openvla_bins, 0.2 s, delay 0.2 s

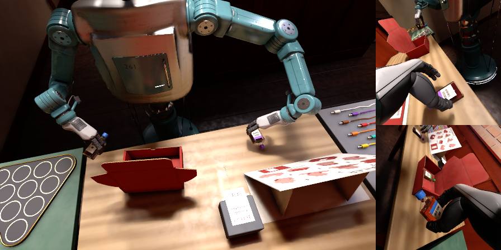R -364 86 785, 0 73 68, 87 33 -36, 50, tips 15 14 124, 21 78 125, 4 79 125. L 305 13 867, -1 35 94, 96 -26 11, 70, tips 15 -5 125, 21 -89 126, 4 -90 126. Base. Camera 808, -6 -57 -82

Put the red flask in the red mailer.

163 141 119 123 108 109 94 128 128 128 128 128 128 128 128 128 128 128 128 128 128 128 185 128 128 128 128 128 128 128 128 128 128 128 128
